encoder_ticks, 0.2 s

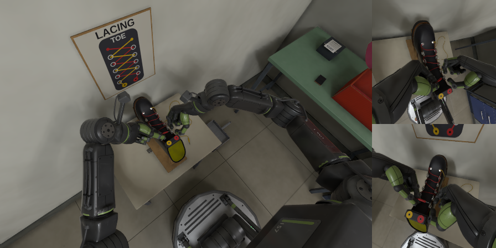R joints 64 31 -57 97 71 -78 73, 501 -22 177, -35 57 -74, 91 2 -42, 6, tips 18 32 107, 18 62 108, 7 43 74, -10 40 66, -21 39 60. L joints 65 21 -47 71 90 -93 61, 507 28 199, -66 -62 -43, -65 18 74, 0, tips 15 -42 124, 17 -51 126, 7 -44 67, -10 -41 60, -21 -40 54. Torso joints 236. Base. Camera 314 154 800, 27 -34 -90, -62 -78 11
2775,2396,1403,3148,2861,1164,2879,6,18,32,107,18,62,108,7,43,74,-10,40,66,-21,39,60,2789,2292,1512,2855,3073,985,2747,0,15,-42,124,17,-51,126,7,-44,67,-10,-41,60,-21,-40,54,236,0,0,2048

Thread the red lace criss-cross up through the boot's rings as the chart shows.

2775,2396,1403,3148,2861,1164,2879,6,18,32,107,18,62,108,7,43,74,-10,40,66,-21,39,60,2785,2294,1513,2857,3073,988,2748,0,15,-46,123,18,-47,125,7,-44,67,-10,-41,60,-21,-40,54,236,0,0,2048
